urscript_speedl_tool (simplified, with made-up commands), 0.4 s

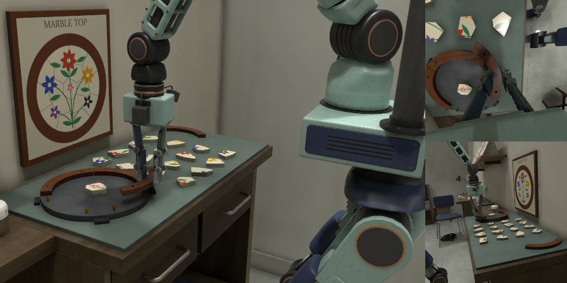R -127 397 976, 0 100 0, 95 0 -31, 24. Base. Camera 468, 1 31 95, 100 -4 0

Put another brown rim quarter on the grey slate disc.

speedl(in_tool([-0.122, -0.014, 0.013, 0.00, 0.00, 0.35]), a=5)
rq_move(229)
set_base([0.000, 0.000, 0.000])
